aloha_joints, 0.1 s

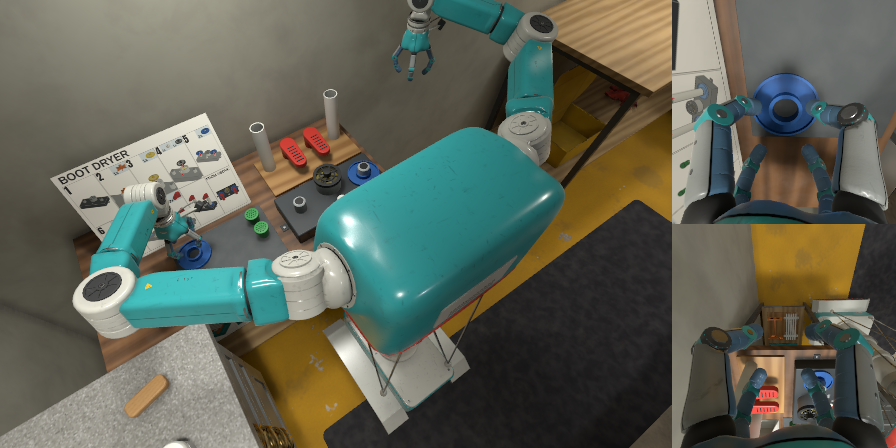R joints 79 71 -56 90 97 -103 -96, 493 -363 249, 0 0 -100, -69 72 0, 60, tips 0 -37 123, 37 0 123, 0 37 123, -37 0 123. L joints 63 81 -71 94 -87 75 -109, 458 458 77, 0 -1 -100, -70 -71 0, 62, tips 0 38 123, 38 0 123, 0 -38 123, -38 0 123. Torso joints 423. Base. Camera -196 328 914, 47 -25 -85, -55 -83 -6
[1.092, 1.422, -1.239, 1.639, -1.517, 1.309, -1.902, 0.49, 0.000, 0.038, 0.123, 0.038, 0.000, 0.123, 0.000, -0.038, 0.123, -0.038, 0.000, 0.123, 1.373, 1.236, -0.982, 1.572, 1.686, -1.794, -1.680, 0.48, 0.000, -0.037, 0.123, 0.037, 0.000, 0.123, 0.000, 0.037, 0.123, -0.037, 0.000, 0.123, 0.423, 0.000, 0.000, 0.000]

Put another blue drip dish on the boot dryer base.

[1.063, 1.407, -1.248, 1.629, -1.535, 1.275, -1.903, 0.49, 0.000, 0.037, 0.123, 0.038, 0.000, 0.123, 0.000, -0.038, 0.123, -0.039, 0.000, 0.123, 1.373, 1.237, -0.982, 1.573, 1.687, -1.794, -1.680, 0.48, 0.000, -0.037, 0.124, 0.037, 0.000, 0.124, 0.000, 0.037, 0.124, -0.037, 0.000, 0.124, 0.423, 0.000, 0.000, 0.000]
